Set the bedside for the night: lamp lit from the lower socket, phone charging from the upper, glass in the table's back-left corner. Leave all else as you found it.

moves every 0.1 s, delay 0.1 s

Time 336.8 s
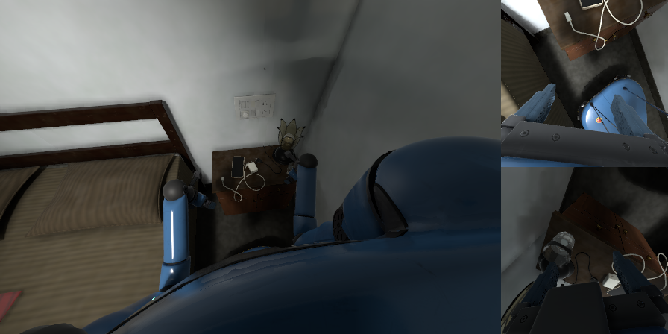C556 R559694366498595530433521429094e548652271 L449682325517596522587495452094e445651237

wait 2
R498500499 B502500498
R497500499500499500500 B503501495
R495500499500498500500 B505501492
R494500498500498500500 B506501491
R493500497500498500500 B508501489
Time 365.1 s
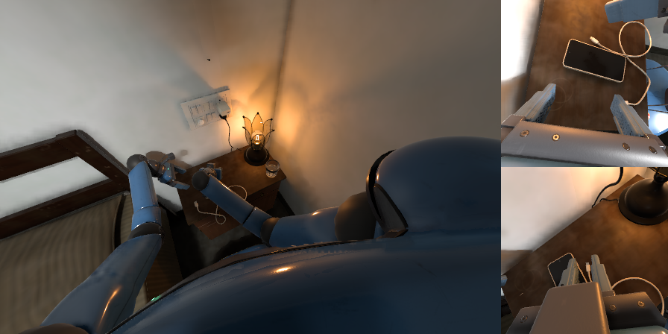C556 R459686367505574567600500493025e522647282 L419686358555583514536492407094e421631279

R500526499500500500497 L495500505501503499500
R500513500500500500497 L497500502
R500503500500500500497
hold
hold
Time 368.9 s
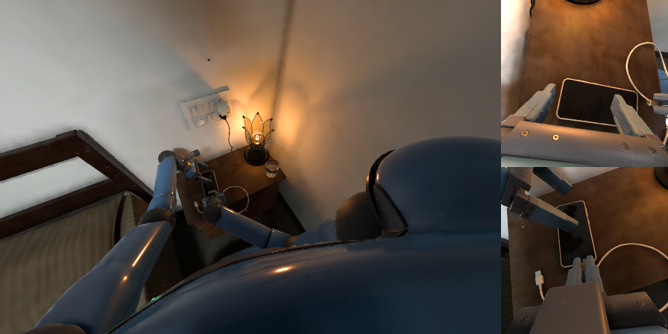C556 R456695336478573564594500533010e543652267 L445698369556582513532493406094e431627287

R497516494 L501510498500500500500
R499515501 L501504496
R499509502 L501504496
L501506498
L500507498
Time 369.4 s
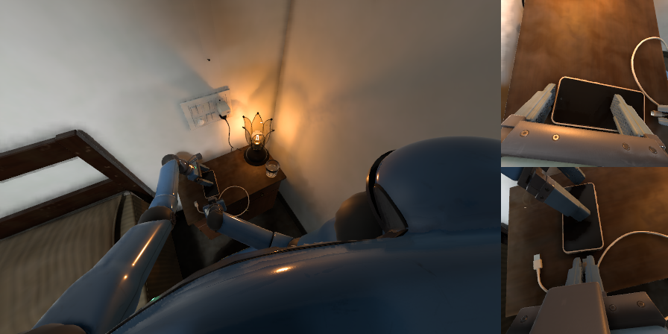C556 R454702334475573563593500537010e543652267 L445701369556582513532493406094e430627288

hold
hold
L501506498
hold
R499500502499499500500
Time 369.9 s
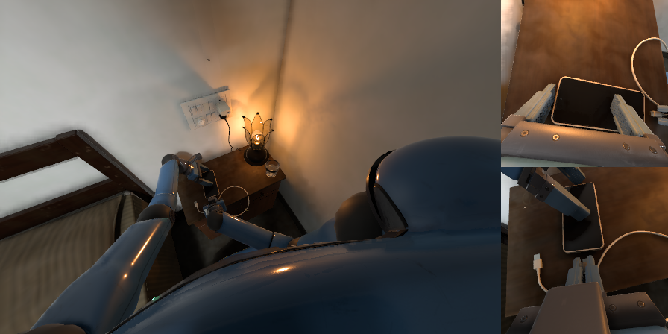C556 R454702334475573563593500537010e543652267 L445701369557581513532492406094e430627288

R497501506498497501500
R495501509498496501500
R496501509
R498500506
R501500504
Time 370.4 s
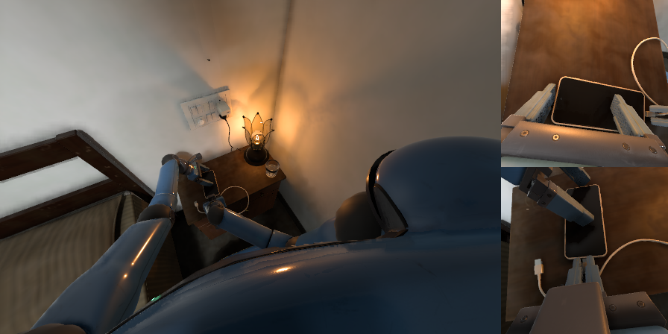C556 R453702338472575560591501541010e541652268 L445701369557581513532492406094e430627288

hold
R502500503
R502500503
R502500503
R502500503
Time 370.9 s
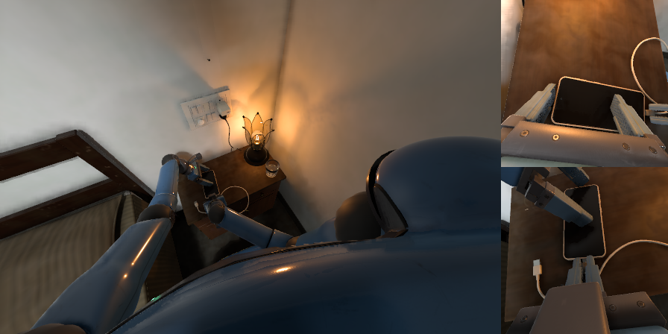C556 R453702338472575560591502541010e541652268 L445701369557581513533493406093e430627288

R501500503501502500500
R500500503501504500500
R498500503500505499500
R497500503500505500500
R497500504501503500500
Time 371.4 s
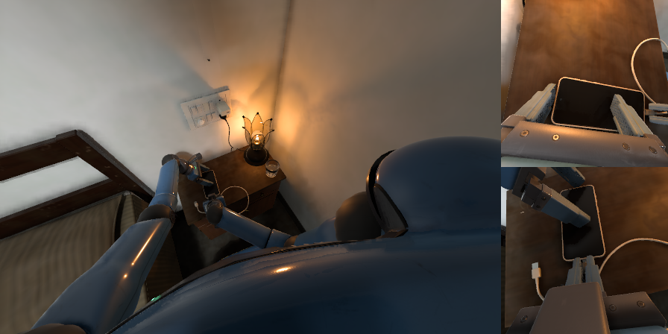C556 R453702339476575561594501535010e539652269 L445701369556581513533493406093e430627288

R497500505
hold
hold
hold
R498500506501499501500 L501506495
R497500508 L502506494
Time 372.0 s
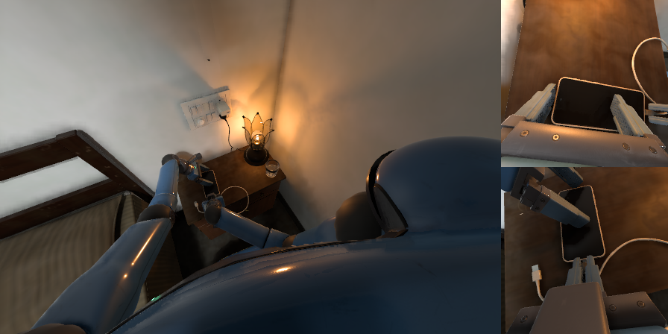C556 R453702339476575561594501535010e539651269 L445701369556582514533493406093e430627288

R497500509501499501500 L503507493
R497500510 L503507491
R497499510 L504507490
R496499510 L504507490
hold
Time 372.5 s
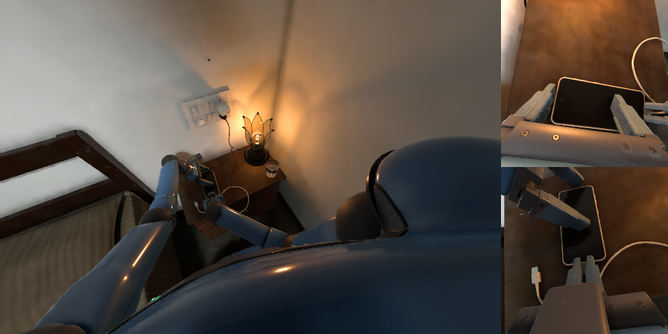C556 R453703340476576560593501536010e538651270 L445701369556582515534495406094e431629286

hold
R497499506 L503508493
R499499503 L502508495
R500499500 L502507496
R501499497 L501507498
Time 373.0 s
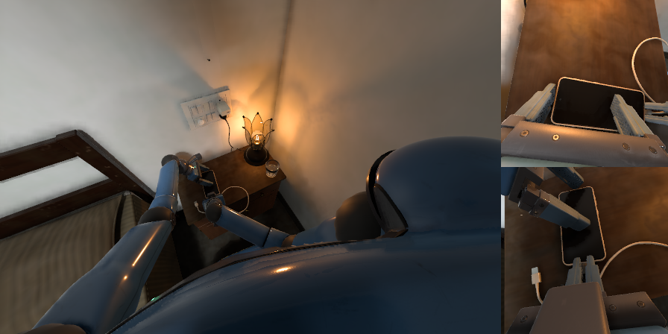C556 R453703340475575561593502536010e539651269 L445701369556582514533494406094e431628287

R501499496
hold
hold
hold
R501500499 L500503501
R500500500500500500512 L500500502500500500500
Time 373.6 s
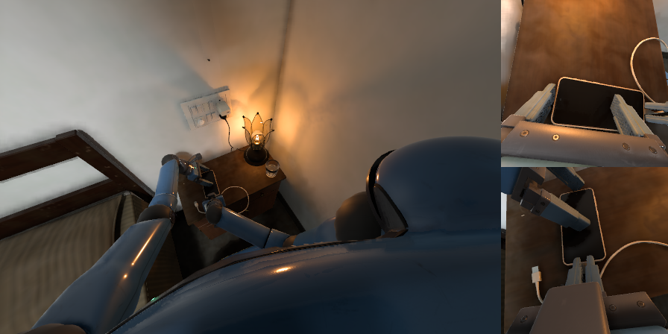C556 R453702340475574562593501536010e539652269 L445701368557581513532492406094e430627288

L500499502
R500500500
hold
hold
hold
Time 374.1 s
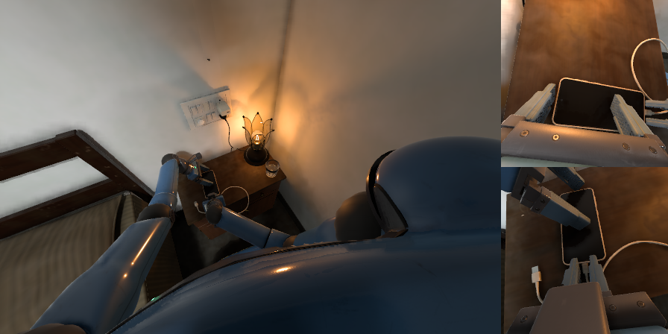C556 R453702339475574562593501536022e539651269 L445701369557581513532492406094e430626288

hold
hold
R501488498 L499490501
R504476497500499500505 L498481501501501501500
R512468497500500500500 L496483497505504503500
R523466499500501500518 L495489492509508506500
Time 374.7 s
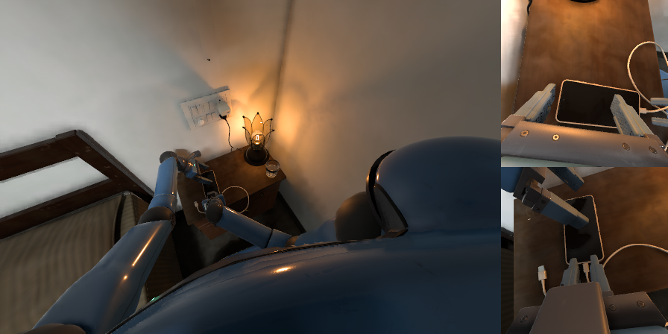C556 R455693339475574562593502536025e542652267 L444695369555582514530496405094e431630285

R538473503 L491489487514514511500
R550482508499501499513 L488486484518518514500
R557486511499502499500 L487486479519520517500
R558487511500502499513 L487487474518520520500
R558487511500502499500 L488490470517520522500
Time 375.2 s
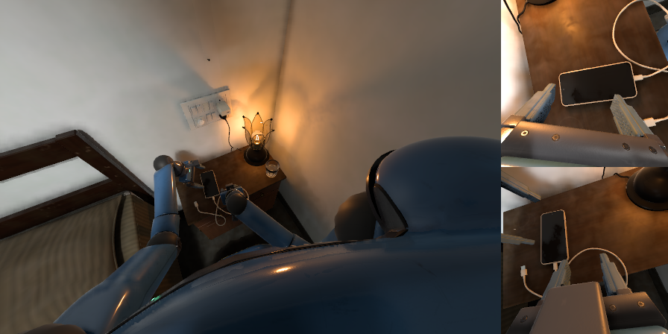C556 R482682342476575561594501534066e557651256 L438688358537589526494531405094e436643266

R558487511500502499513 L490494468516520523500
R559487511499502499500 L492497466514520525500
R558488511499503499511 L494500465512520526500
R555488510 L495502464510520526500
R549489509500502499504 L496503464508520527486
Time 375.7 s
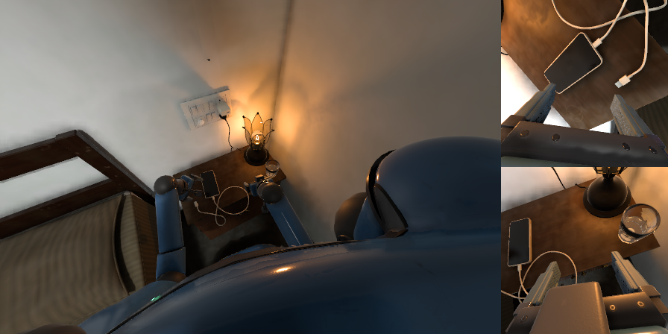C556 R513675348479576561595501532089e558648241 L433687340507591542443538427094e444651238

R537492508 L496505468506519527500
R525495506 L498508473505519527460
R513498503500501499500 L500512483503517524460
L501514493501514520460
L502513499500510515460
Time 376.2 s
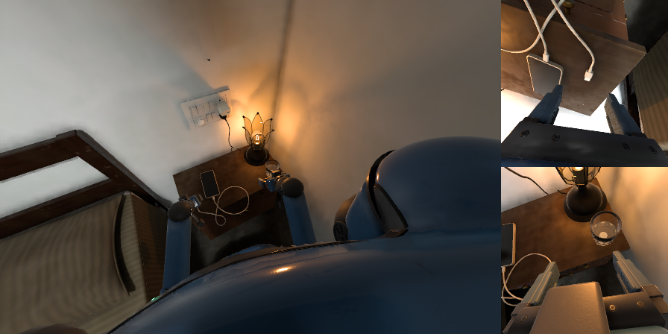C556 R525672350480577561595501530094e552648238 L432692328481584551411508454057e446651219

L502511500500506510472
L502505501
L501501500500501501500
hold
L500500500
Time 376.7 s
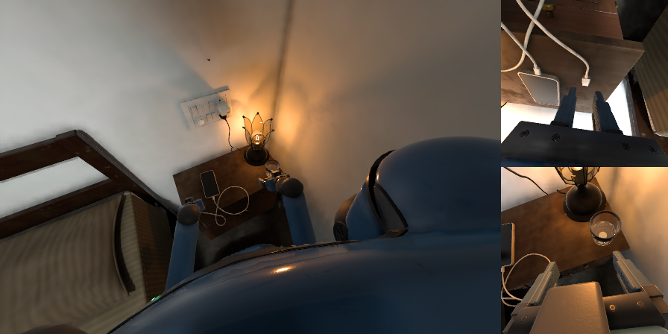C556 R525673350481577561595500530094e553648238 L433694328477582552408500460029e446651217

L500500500501499500500
L499501501505499502500
L499502502509498504500
L498503503514497507500
L497504504518497510500
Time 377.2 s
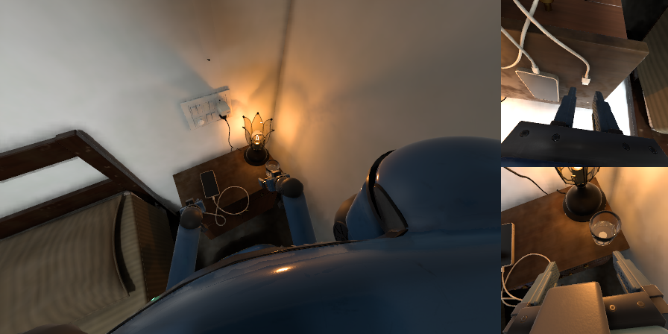C556 R525673350481577561595500530094e552648238 L432695329470573562410500457029e445651213

L498504503520497510500
L499504502520497510500
L500506502517498509500
L500509502513499506500
L500511501508499503500
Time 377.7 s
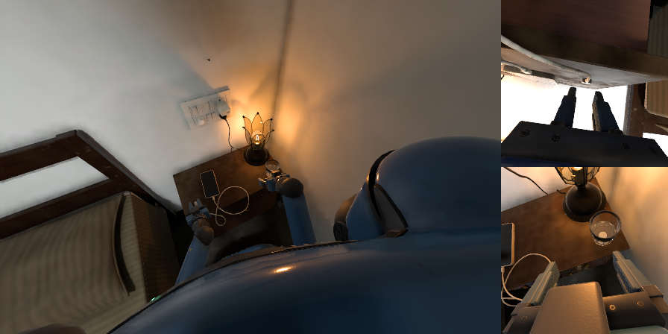C556 R525673350481577561595500530094e553648238 L432699330457543579412500453029e442650209

L500511500503500501471
L500507500
L500502500
hold
hold
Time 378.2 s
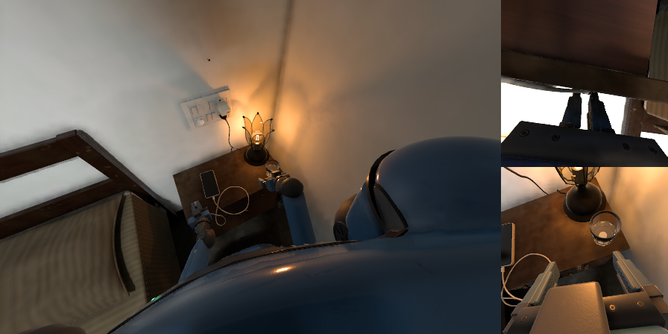C556 R525673350481577561595500530094e553648239 L432702331457541581412500453014e443650210

hold
hold
hold
L500488500
L500474501500500500500
L502463503
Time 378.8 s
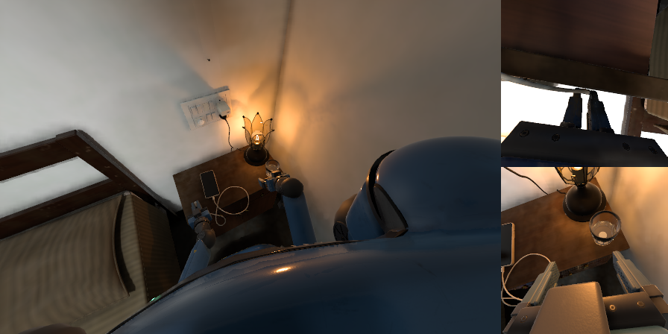C556 R525673350481577561595500530094e553648238 L432698330457541581412500453014e442650208

L506458507
L514456516501500501500
L521457525
L527459531
L530461535501501500500
